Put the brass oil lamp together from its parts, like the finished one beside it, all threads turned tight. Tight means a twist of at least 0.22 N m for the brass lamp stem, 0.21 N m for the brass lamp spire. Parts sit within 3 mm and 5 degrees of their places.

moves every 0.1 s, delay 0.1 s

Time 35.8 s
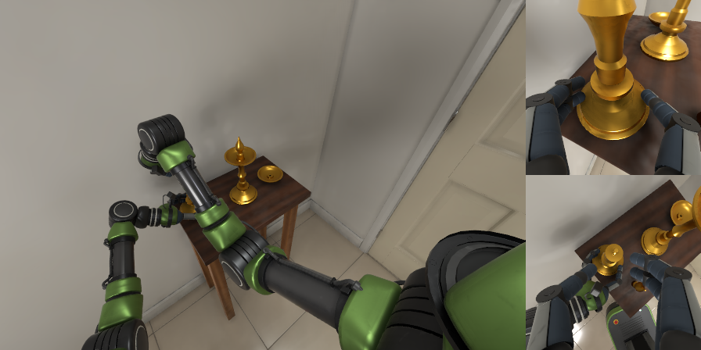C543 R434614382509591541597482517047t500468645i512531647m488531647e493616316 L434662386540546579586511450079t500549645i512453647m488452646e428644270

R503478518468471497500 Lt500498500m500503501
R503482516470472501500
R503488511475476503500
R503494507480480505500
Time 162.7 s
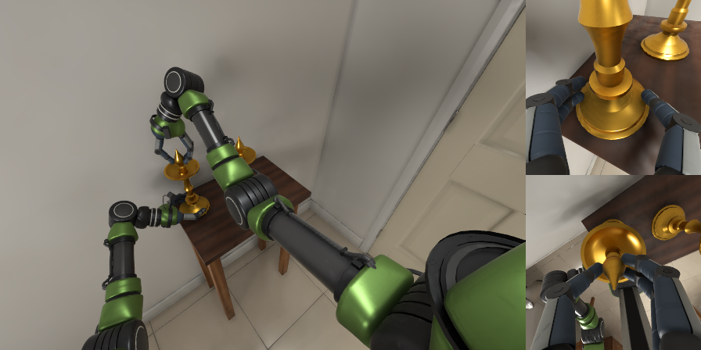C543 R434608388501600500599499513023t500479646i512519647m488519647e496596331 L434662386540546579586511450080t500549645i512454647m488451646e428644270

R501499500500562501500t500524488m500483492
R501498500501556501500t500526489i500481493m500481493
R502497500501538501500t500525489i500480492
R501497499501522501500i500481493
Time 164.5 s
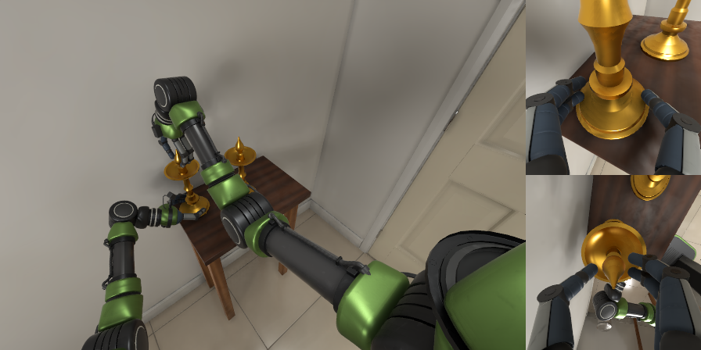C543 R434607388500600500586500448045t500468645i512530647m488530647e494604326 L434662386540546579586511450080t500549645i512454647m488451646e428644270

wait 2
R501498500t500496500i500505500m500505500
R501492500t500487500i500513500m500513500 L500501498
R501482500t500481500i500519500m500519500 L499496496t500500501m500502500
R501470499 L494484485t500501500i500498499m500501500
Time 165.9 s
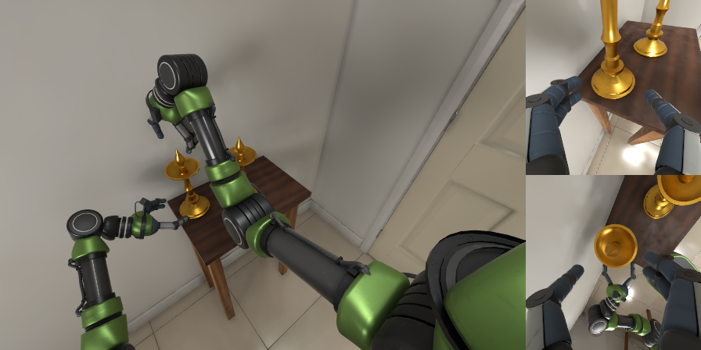C543 R440588382483595527594524475085t500448645i512550647m488550647e499613323 L424648364539547579586511451089t500554646i512447646m488447646e426650258

R531497465537474516500
R530497466535478514500
R526497469531481512500
R522498475525486510500
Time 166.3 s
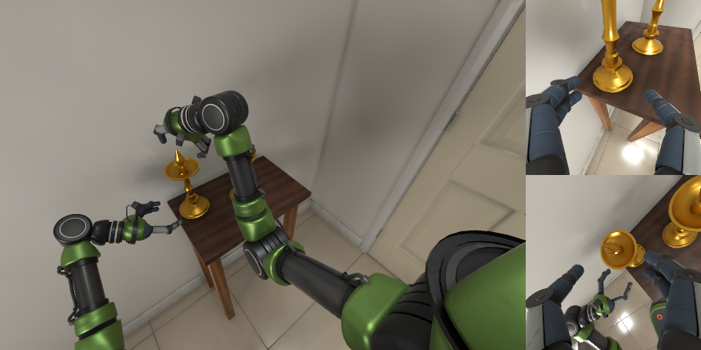C543 R448586373458574553590542513085t500448645i512550647m488550647e511632315 L422646361540547579586511450089t500554646i512447646m488447646e426650257

R516498480519490508500
R511499487512494505500
hold
hold
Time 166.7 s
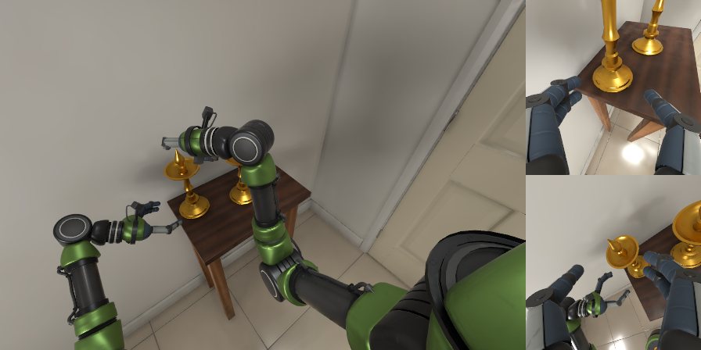C543 R453585367446558561584545532085t500448645i512550647m488550647e517640310 L422646362540547579586511450089t500554646i512447646m488447646e425650257

hold
hold
hold
hold
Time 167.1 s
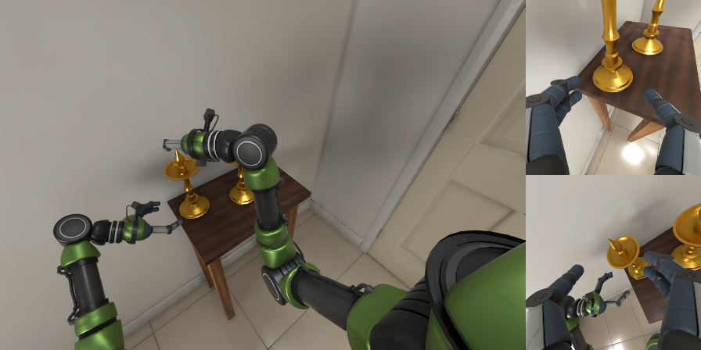C543 R453585367445557561583545532085t500448645i512550647m488550647e518640309 L422647362540547579586511450089t500554646i512447646m488447646e426650257

hold
hold
hold
hold
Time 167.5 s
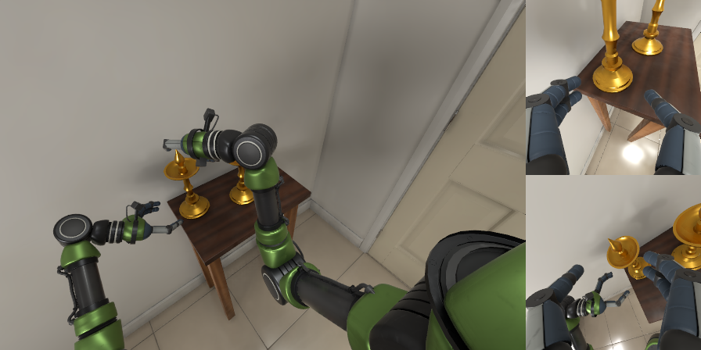C543 R453585367445557561583545532085t500448645i512550647m488550647e518640309 L422647362540547579586511450089t500554646i512447646m488447646e426650257

hold
hold
hold
hold
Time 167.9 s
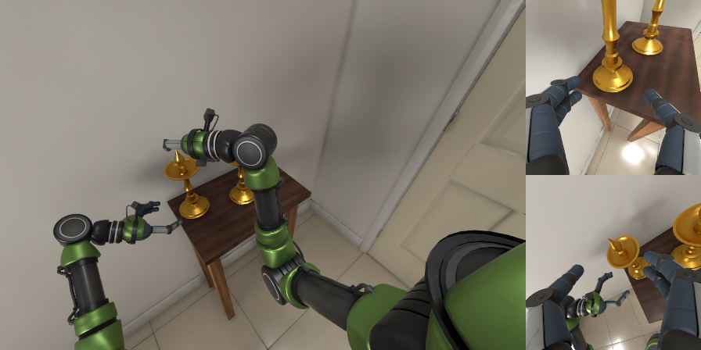C543 R453585367445557561583545532085t500448645i512550647m488550647e518640309 L422647362540547579586511450089t500554646i512447646m488447646e426650257

done
